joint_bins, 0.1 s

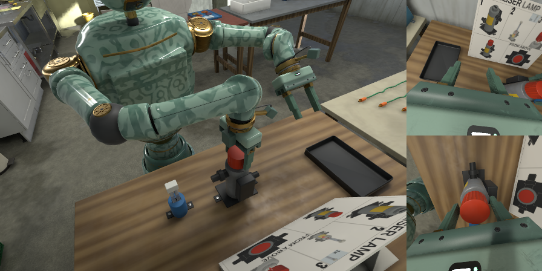R joints 98 -3 -83 66 -135 119 120, 523 55 179, 0 -1 -100, 100 -4 0, 69. L joints 73 66 -54 124 76 -81 -111, 563 284 249, 75 -13 -65, -17 -99 -1, 60. Torso joints 285. Base. Camera 798 -211 637, -62 36 -70, 57 82 -8

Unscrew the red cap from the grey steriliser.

129 128 126 127 131 126 115 67 128 128 128 128 128 128 128 139 128 128 128 128
